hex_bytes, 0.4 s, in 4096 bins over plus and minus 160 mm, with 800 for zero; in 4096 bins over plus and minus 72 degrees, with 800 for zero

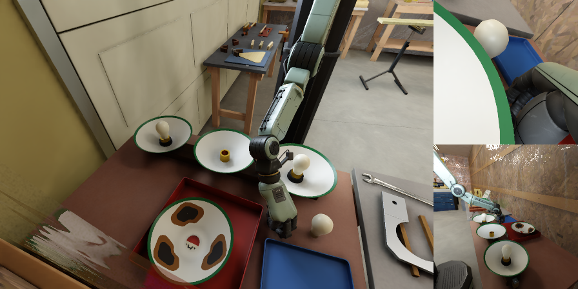R 196 635 305, 0 100 0, 33 0 -94, 45, tips 20 24 148, 31 88 150, 8 89 150, -13 48 76. Base. Camera 1460, 0 69 73, 100 1 0

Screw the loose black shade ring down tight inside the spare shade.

7EF7FD6E97FE7F8800BCB8008008007F57EB80180B7E98048008077C9800800800
